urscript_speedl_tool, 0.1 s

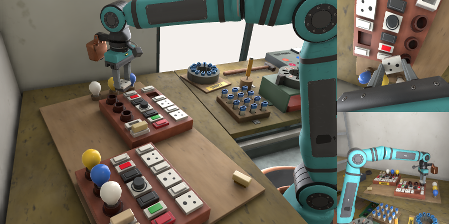R -149 447 846, 0 100 0, -48 -1 -88, 47. Base. Camera 568, 2 56 83, 100 -3 0

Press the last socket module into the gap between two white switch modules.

speedl(in_tool([0.134, -0.192, 0.022, 0.02, 0.01, 1.03]), a=5)
rq_move(172)
set_base([0.000, 0.000, 0.00])
